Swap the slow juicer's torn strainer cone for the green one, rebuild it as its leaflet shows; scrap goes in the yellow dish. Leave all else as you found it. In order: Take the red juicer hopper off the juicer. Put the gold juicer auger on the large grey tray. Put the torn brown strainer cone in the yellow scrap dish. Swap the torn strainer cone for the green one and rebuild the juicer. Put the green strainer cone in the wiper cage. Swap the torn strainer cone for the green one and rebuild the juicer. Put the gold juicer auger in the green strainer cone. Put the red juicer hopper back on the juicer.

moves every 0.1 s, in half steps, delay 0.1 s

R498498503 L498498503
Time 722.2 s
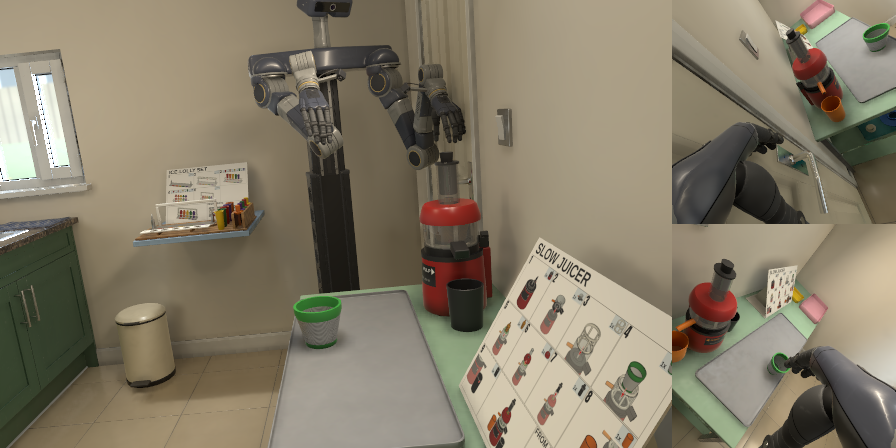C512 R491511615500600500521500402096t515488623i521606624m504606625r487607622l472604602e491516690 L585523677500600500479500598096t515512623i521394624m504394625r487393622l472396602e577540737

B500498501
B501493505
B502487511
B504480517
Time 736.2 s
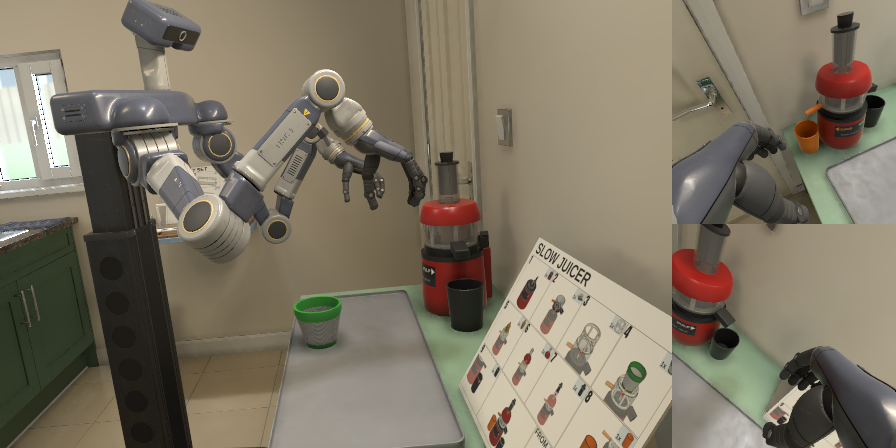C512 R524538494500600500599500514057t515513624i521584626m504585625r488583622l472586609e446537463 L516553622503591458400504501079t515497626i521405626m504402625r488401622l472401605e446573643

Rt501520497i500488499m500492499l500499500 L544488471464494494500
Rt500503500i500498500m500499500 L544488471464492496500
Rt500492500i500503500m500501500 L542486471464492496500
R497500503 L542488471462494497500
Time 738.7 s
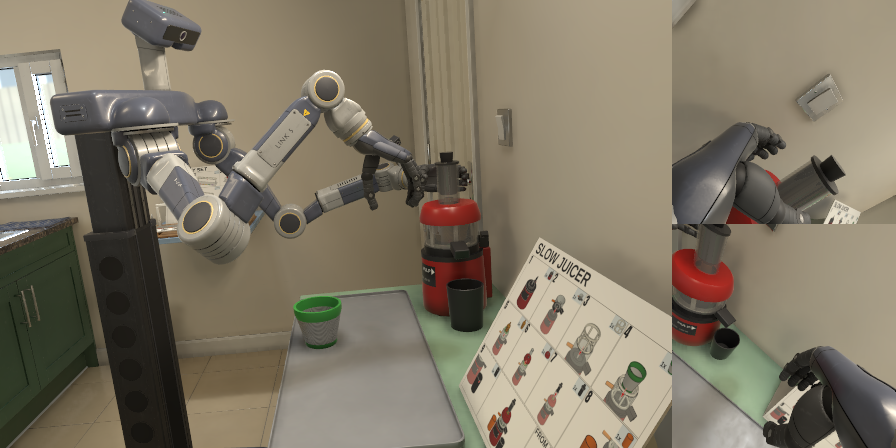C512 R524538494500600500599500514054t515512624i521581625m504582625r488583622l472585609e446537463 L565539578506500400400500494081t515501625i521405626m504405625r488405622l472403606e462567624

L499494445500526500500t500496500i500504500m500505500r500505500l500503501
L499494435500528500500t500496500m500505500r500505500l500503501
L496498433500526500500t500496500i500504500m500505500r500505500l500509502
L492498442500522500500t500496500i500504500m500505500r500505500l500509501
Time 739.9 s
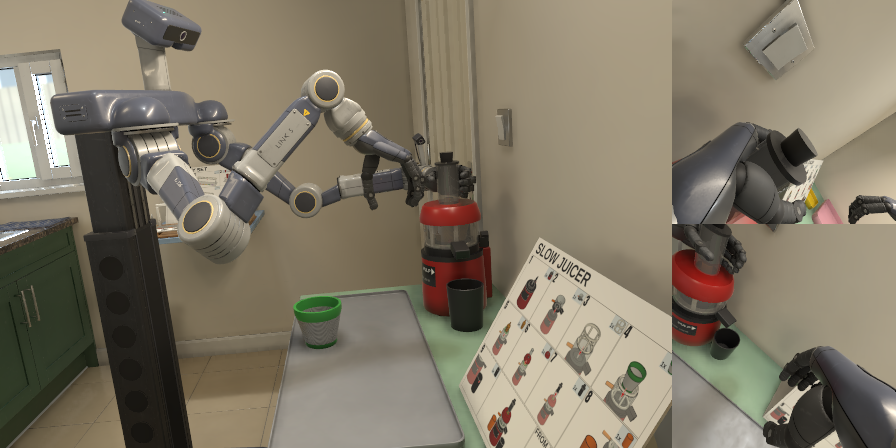C512 R524538494500600500599500514054t515512624i521581625m504582625r488583622l472585609e446537463 L562538554471499404404500529054t515491624i521420626m504424625r488424622l472424609e475552618

Li500505500m500505500r500505500l500505500
Li500506500m500505500r500505500l500505500
Li500506500m500505500r500505500l500505500
Li500506500m500505500r500505500l500505500
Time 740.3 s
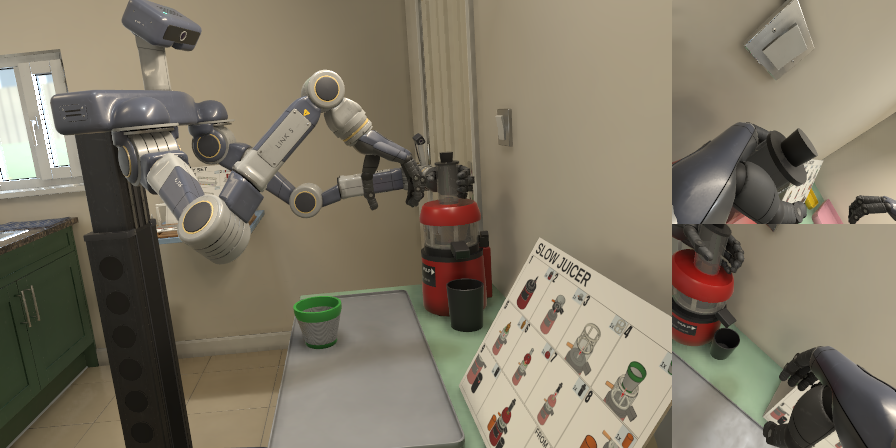C512 R524538494500600500599500514054t515512624i521581625m504582625r488583622l472585609e446537463 L563538554471499404404500529049t515492624i521426626m504430625r488430622l472431609e475552618

Li500506500m500505500r500505500l500505500
Li500506500m500505500r500505500l501506500
Li500506500m500505500r500505500l501500500
Li500506500m500505500r500505500
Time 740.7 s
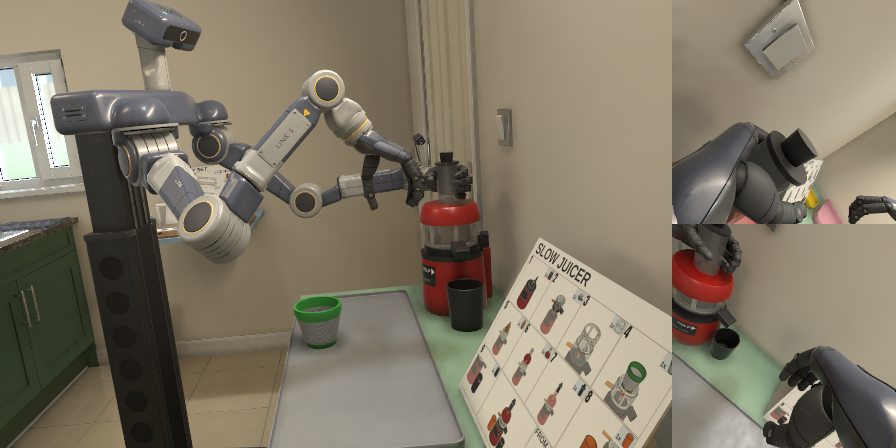C512 R524538494500600500599500514054t515512624i521581625m504582625r488583622l472585609e446537463 L563538554471499404404500529042t515492624i521434626m504437625r488436622l472437609e475552618

Li500507500m500505500r500505500
Li500507500m500505500r500505500l500499500
Li500507500m500505500r500505500
Li500502499m500505500r500505500
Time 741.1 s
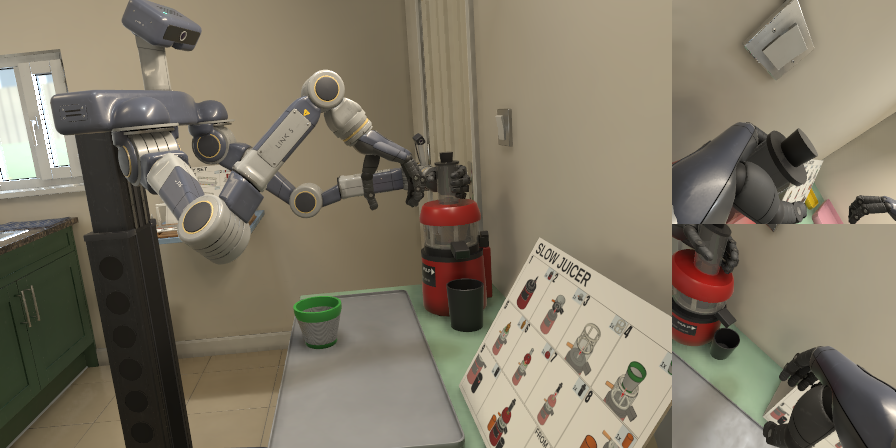C512 R524538494500600500599500514054t515512624i521581625m504582625r488583622l472585609e446537463 L563538554471499404404500529035t515492624i521442626m504443626r488443622l473435609e475552618

Lt500493500i500504499m500501500r500506500
Lt501477498i500510496m500503498l500501500
Lt502463492i499517493m500506496l500502500
Lt503460488i498523489m500509495l500504499
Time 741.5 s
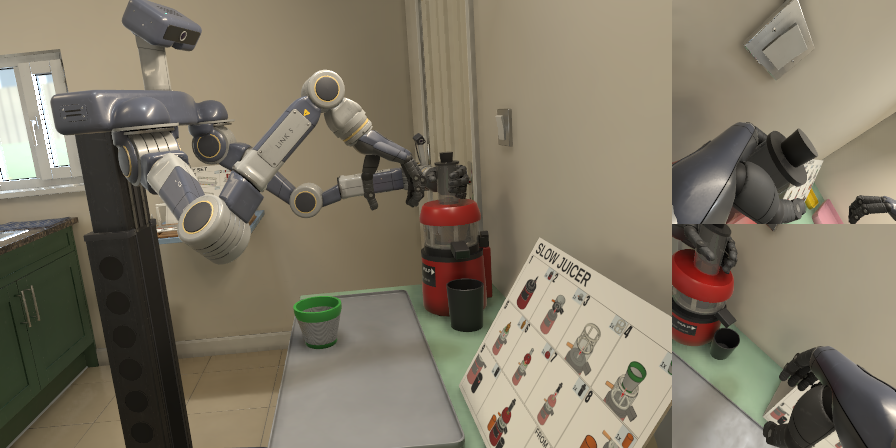C512 R524538494500600500599500514054t515512624i521581625m504582625r488583622l472585609e446537463 L563538554471499404404500529024t515485624i521445625m504447625r488449622l473435609e475552618

L498498500502492500500t502472490i498520490m500506496l501505499
L502498500502484500500t502478493i498517492m500502498l501505499e484520504
L504498501500476500500t501480495
L506498501500468500500i498514494l501504499
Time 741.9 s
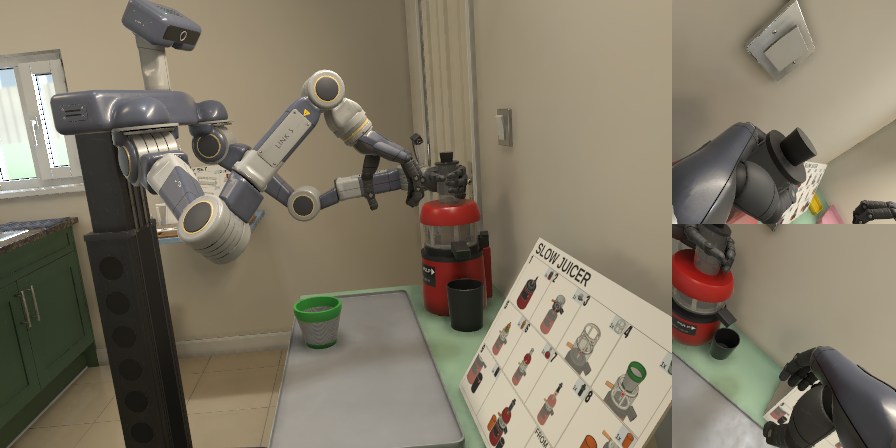C512 R524538494500600500599500514054t515512624i521581625m504582625r488583622l472585609e446537463 L563539554477500403403500523000t517468620i521451622m504455620r488450622l473439609e473555618

L509498502500462500500
L509498502500462500500
L509498502500462500500
L509498504500462500500
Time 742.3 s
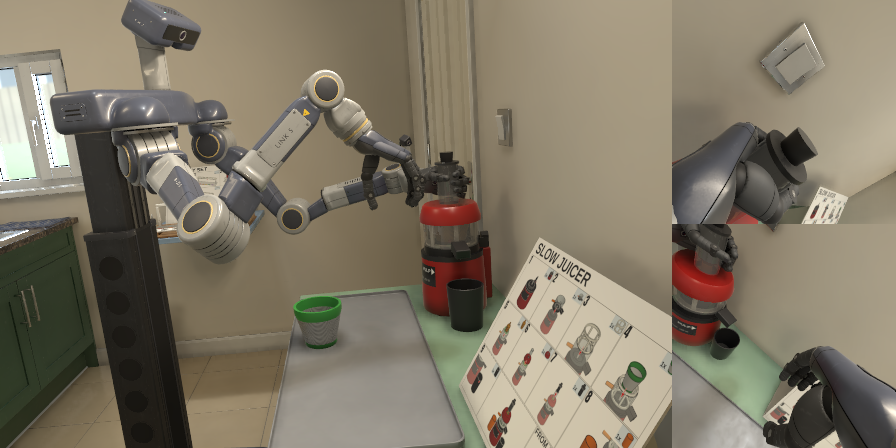C512 R523538494500600500599500514054t515512624i521581625m504582625r488583622l472585609e446537463 L566539554502500400400500498003t517471621i523450623m504455620r488450622l473440608e465563617

L507498504500462500500
L507498504500464500500
L505496505498470500500
L503496503498478500500
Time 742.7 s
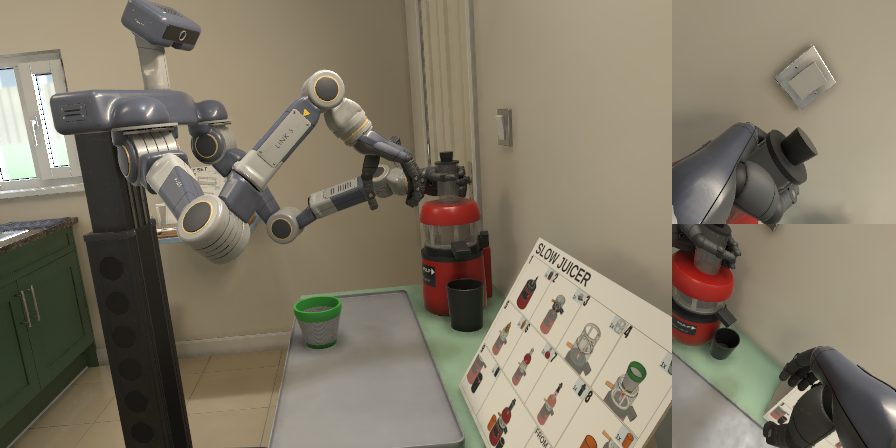C512 R524538494500600500599500514054t515512624i521581625m504582625r488583622l472585609e446537463 L569538555530501404404500470003t517471621i523450623m504455620r488450622l473440608e458568614

L503496503500482500500
L503496503500482500500
L503496503500482500500
L503496503500482500500
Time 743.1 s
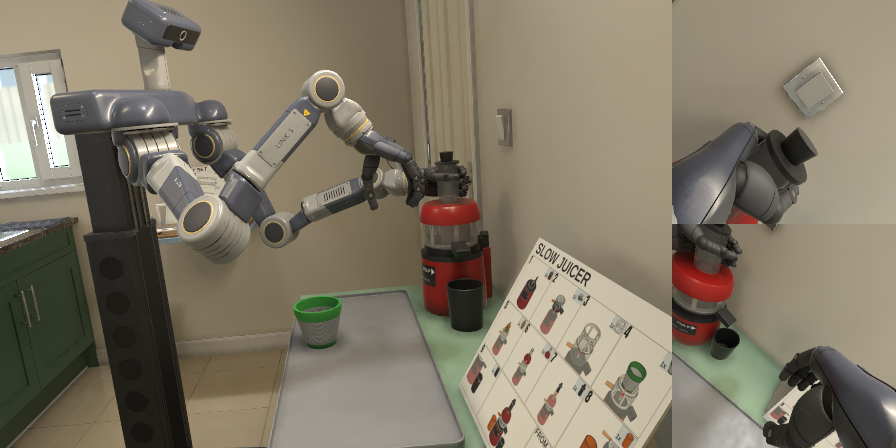C512 R524538494500600500599500514054t515512624i521581625m504582625r488583622l472585609e446537463 L571538556544500410410500456003t517471621i523450623m504455620r488450622l473440608e454570608

L503494505500480500500t501478493m500500501l502502500
L503494505500480500500
L503494505500482500500
L501494506500482500500
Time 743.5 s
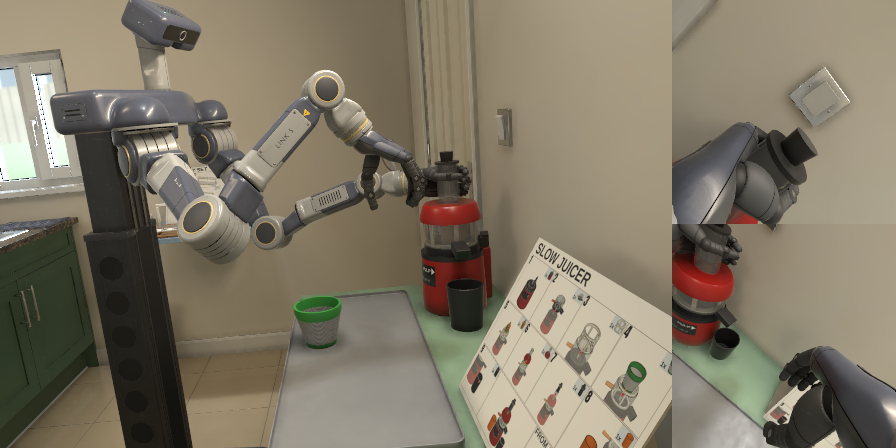C512 R524538494500600500599500514054t515512624i521581625m504582625r488583622l472585609e446537463 L572538557556500417417500444003t517470621i523450623m504455621r488450622l474440608e450569598

L502494508500480500500
L501494506500482500500
L502492508500482500500
L502494508502480500500
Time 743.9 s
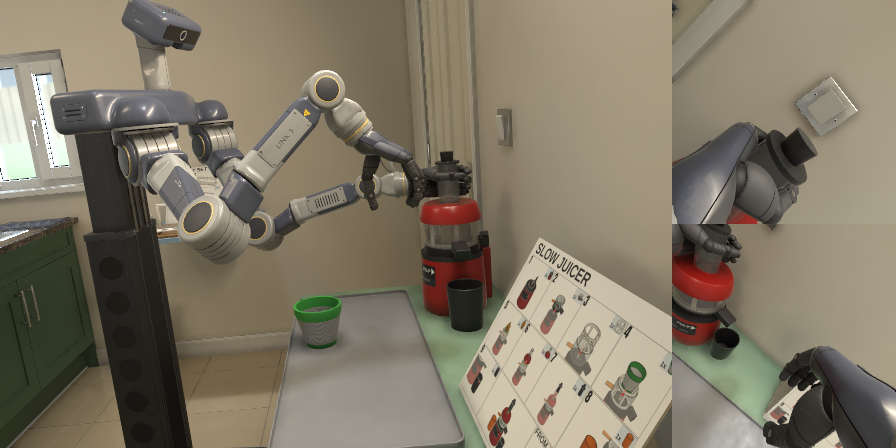C512 R524538494500600500599500514054t515512624i521581625m504582625r488583622l472585609e446537463 L573538558567499426426500433003t517470621i523450623m504455621r488450622l474440608e446565585

L502492508502480500500
L499494506500482500500
L500492510500482500500
L500496508502482501500
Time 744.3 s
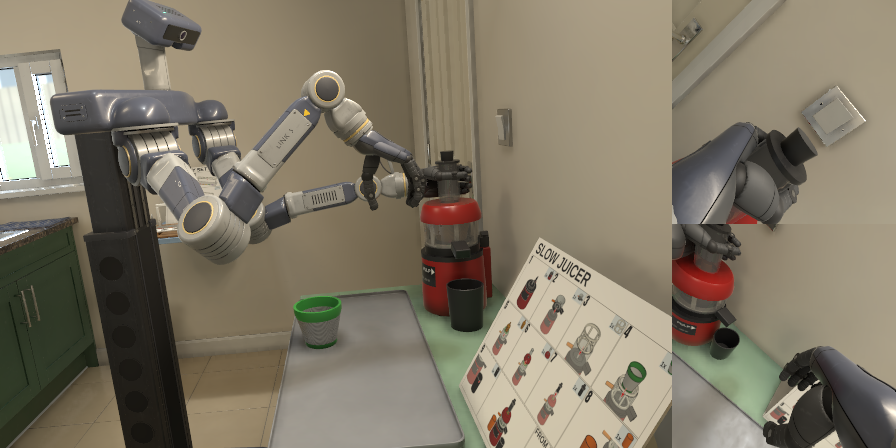C512 R524538494500600500599500514054t515512624i521581625m504582625r488583622l472585609e446537463 L575538560577499437437500423003t517470621i523450623m504455621r488450622l474440608e441553569

L500498508502482501500e506386441
L499498504502482501500e516380455
L499498502500484500500
L499498504500484500500e522412489
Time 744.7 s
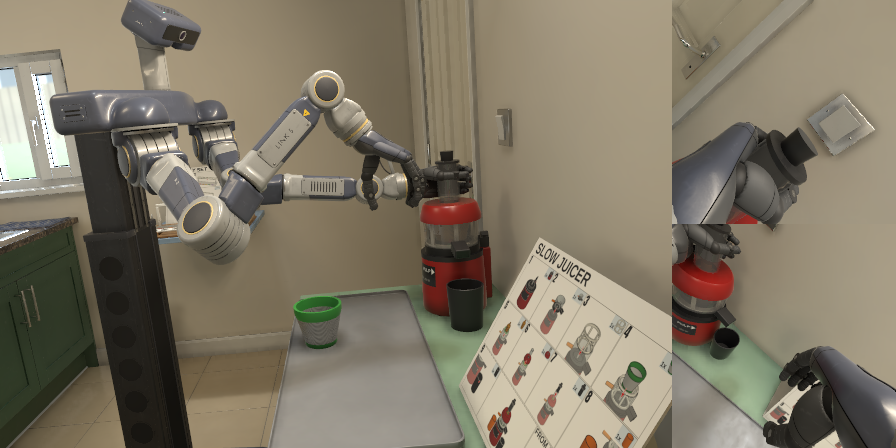C512 R524538494500600500599500514054t515512624i521581625m504582625r488583622l472585609e446537463 L575538561585500448448500415003t517470621i523450623m504455621r488450622l474440608e442530557

L499498506500482502500
L499496506500480502500
L499496506500474500500t501479494i497514494l502503499
L498496509500468500500
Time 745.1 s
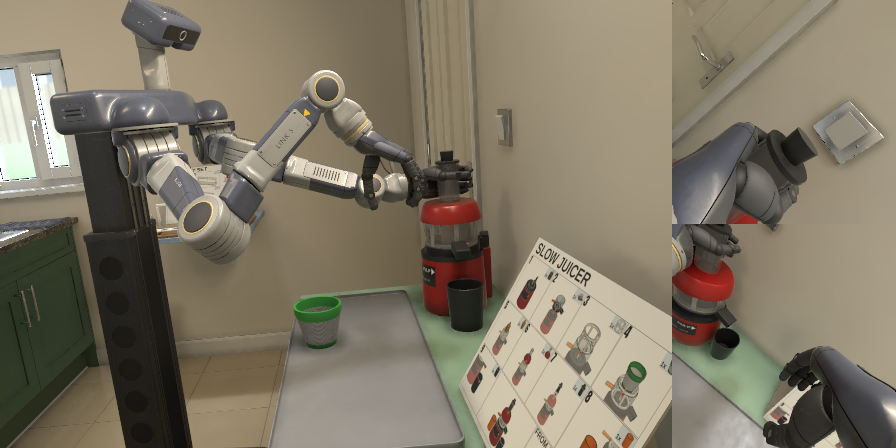C512 R524538494500600500599500514054t515512624i521581625m504582625r488583622l472585609e446537463 L576538563592500460460500408003t517470621i523450623m504455621r488450622l474440608e446514556

L498496511500464500500
L498498511498466500500i502514495
L498500509498472500500
L498498507499480502500i503515494l501501500
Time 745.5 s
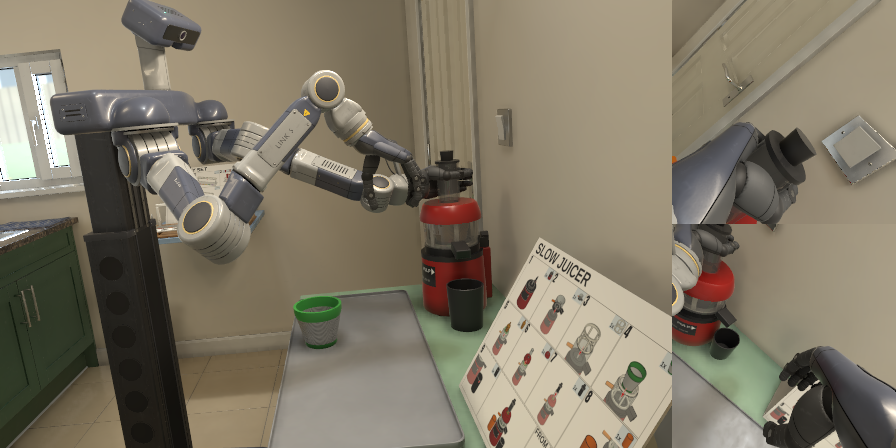C512 R524538494500600500599500514054t515512624i521581625m504582625r488583622l472585609e446537463 L576537565599499484484501401003t516470621i517449623m504455621r488450622l474442608e453509559

L497490505499490502500
L497480503498496500500
L496482501t502480495l500502499
L497492503
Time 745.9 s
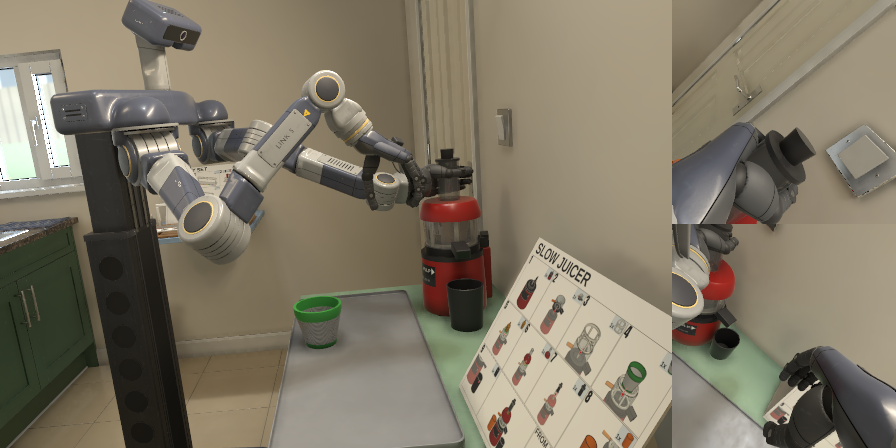C512 R524538494500600500599500514054t515512624i521581625m504582625r488583622l472585609e446537463 L576536566600500494494501400003t516470621i517449623m504455621r488450622l474442608e456508561

hold
hold
hold
Re502498501 Lt501479494l500501500e498516499
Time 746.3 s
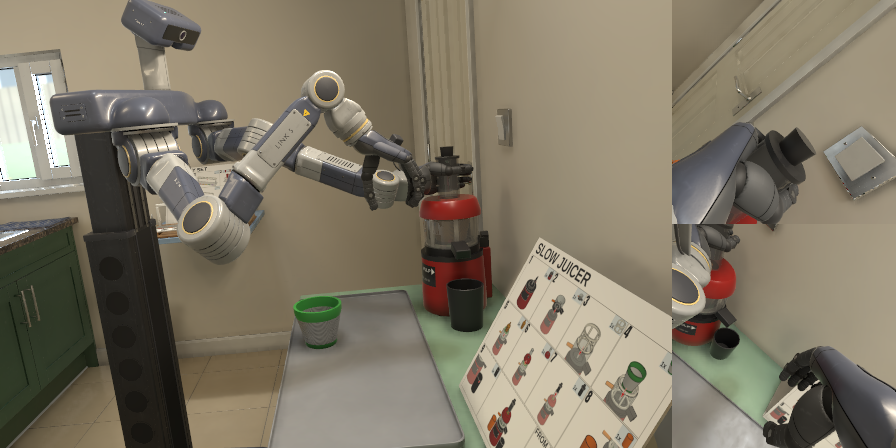C512 R524538494500600500599500514054t515512624i521581625m504582625r488583622l472585609e446537463 L576535566600500494494501400004t516471621i517449623m504455621r488450622l473443607e456508561

Le488528495
Le493528496
Lt500479494i502516493l500502500e491530498
Le496530499
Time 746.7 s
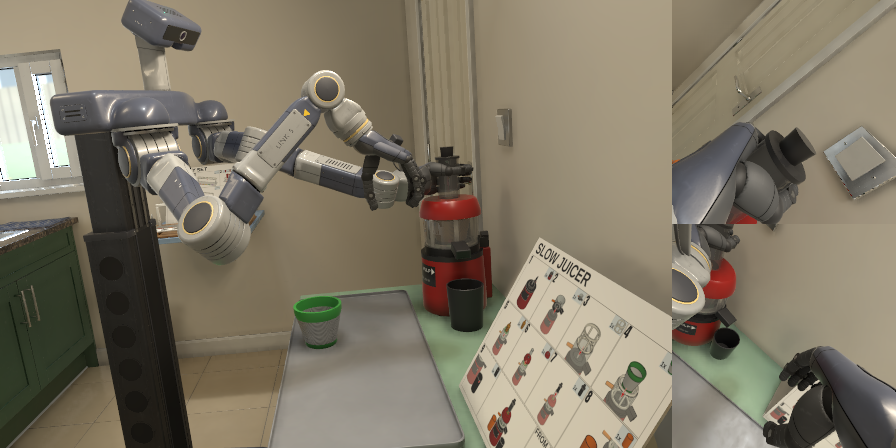C512 R524538494500600500599500514054t515512624i521581625m504582625r488583622l472585609e446537463 L576535566600500494494501400004t516471621i517449623m504455621r488450622l473443607e454512560

L497492503i501515494l499502500e494522499
L497470505i498511496l499503500
R499498506 L496450507502500500500i499513495
R508498523 L492430510504500499500i501516493l501504499
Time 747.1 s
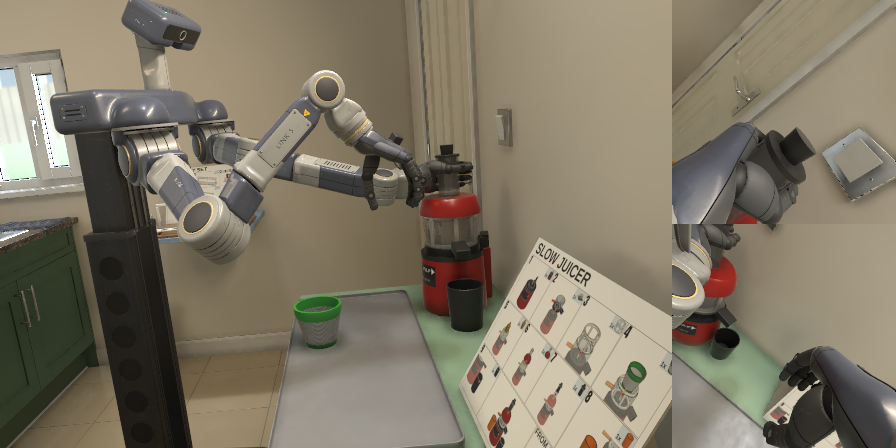C512 R524538494500600500599500514054t515512624i521581625m504582625r488583622l472585609e446537463 L576533567600500494494501400004t515471621i518449624m504455621r488450622l472443608e452516559

R521498542500498498500 L479430517506502501500i499515494
R532498564500496498500 L457454537504504501500
R540500581500494500500 L437484552502506500500i497512495
R546500588500494500500 L422500562500508500500i493510495
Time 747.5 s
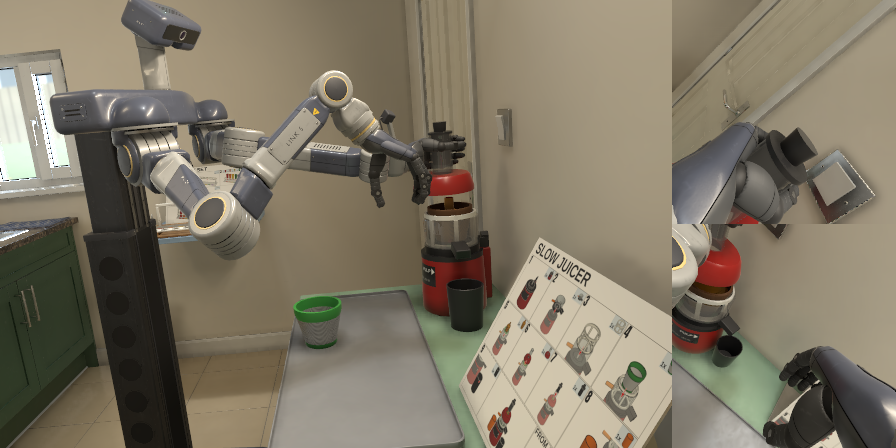C512 R528538502500600500599500516054t515512624i521581625m504582625r488583622l472585609e451536467 L572520570600500492492504400005t516472621i527450624m504455621r488450622l474444607e444509554

R546498588500496500500e552476543 L417506565500510500500e419522480
R543500586500496498500e548474544 L416508568500510500500t499479495i497513495e425534487
R545500586500494498500 L414510570500508500500i499516493l501503499e431546494
R546500588500494498500 L414508570500508500500i501515494
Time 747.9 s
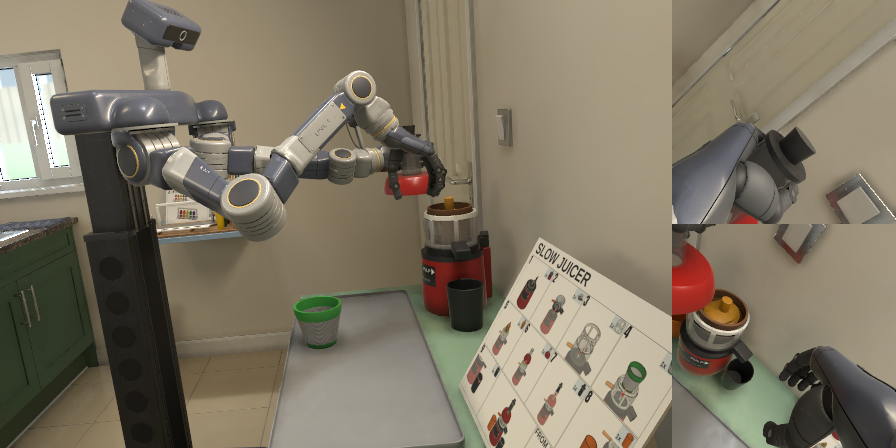C512 R539538521500600500598500519054t515512624i521581625m504582625r488583622l472585609e463531476 L555521583599500484484504401004t516470621i519449623m504455621r488450622l472445607e426515549

R546500588500494498500 L416510570500508500500
R546500588500494498500 L417508567498508500500i498513495
R546502588500494498500 L424506561498508500500
R544504588501496498500 L441504547500506500500
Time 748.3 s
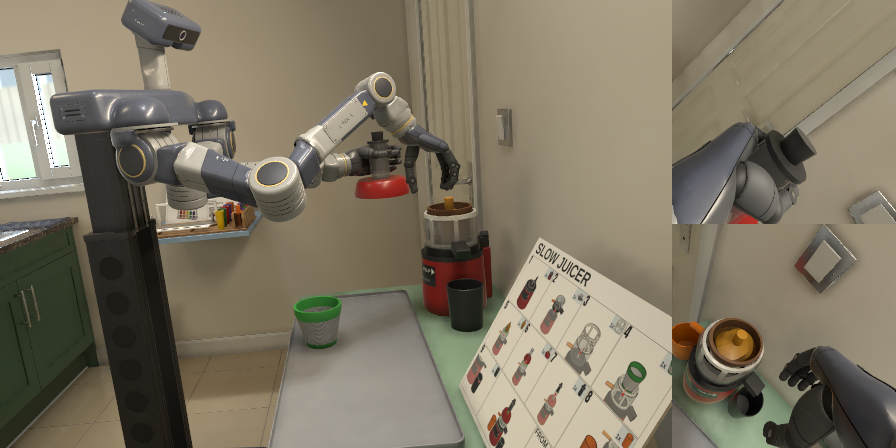C512 R550539540499600500597501524054t515512624i521581625m504582625r488583622l472585609e472526490 L536524598597500477477504403005t516471621i520449623m504455621r488450622l473445607e410529551

R543508584502496500500 L462502532i503517493l502502500
R544516580e519472571 L483502514
R540522571500498498500 L495500505500500500500
R527520553
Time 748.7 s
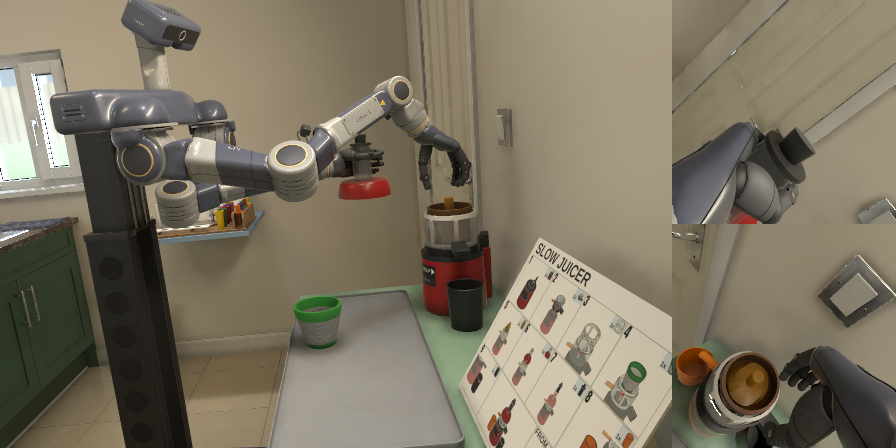C512 R560541559499600500596501527054t515512624i521581625m504582625r488583622l472585609e478520507 L527524605597499474474504403005t515471621i517449623m504455621r488450622l472445607e404538555

R516514533
R505506513 L496498499500500502500t499479494i502516493l501503499
R499500502
hold
